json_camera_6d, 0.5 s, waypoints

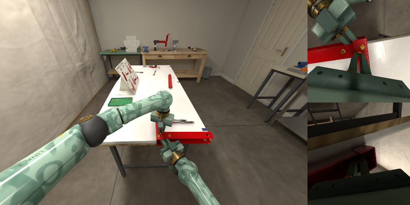R 45 195 585, -49 -51 71, -87 28 -40, 10. L 43 156 574, 0 82 57, -92 -22 32, 10. Base. Head 0 35. Camera 532, 0 -82 -57
{"right": {"position": [0.045, 0.195, 0.585], "rotation": [-0.002, 0.814, 0.581, -0.871, 0.284, -0.401], "gripper": 0.010}, "left": {"position": [0.043, 0.156, 0.574], "rotation": [-0.384, 0.532, -0.755, -0.924, -0.216, 0.317], "gripper": 0.010}, "base": [0.000, 0.000, 0.000], "head": [0.001, 0.612]}

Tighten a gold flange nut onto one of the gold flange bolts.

{"right": {"position": [0.046, 0.194, 0.585], "rotation": [-0.001, 0.814, 0.582, -0.871, 0.285, -0.400], "gripper": 0.000}, "left": {"position": [0.046, 0.159, 0.570], "rotation": [-0.996, 0.054, -0.069, -0.088, -0.569, 0.817], "gripper": 0.000}, "base": [0.000, 0.000, 0.000], "head": [0.001, 0.612]}
